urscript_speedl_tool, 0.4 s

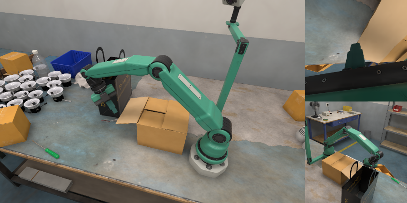R -173 553 606, 45 88 -16, 83 -34 44, 0. Camera 1472, 2 63 78, 100 -3 0

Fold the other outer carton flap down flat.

speedl(in_tool([0.002, -0.002, 0.001, -0.01, -0.01, -0.02]), a=5)
rq_move(255)
